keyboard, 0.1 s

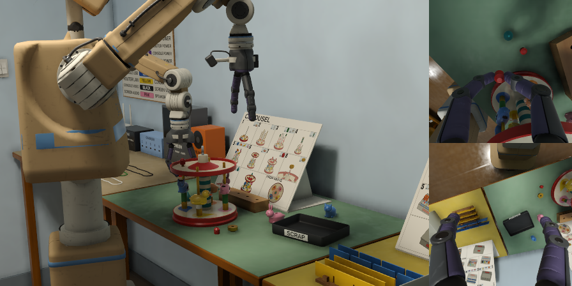R 61 196 1439, 0 100 0, -25 0 97, 126, tips 0 -74 146, 0 74 147. L -125 462 1954, -1 100 0, 100 1 10, 11, tips 0 13 146, 0 -15 147. Base. Camera 1356, -1 18 98, 100 3 0

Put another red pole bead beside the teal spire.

L> a1 f21 w1 x11
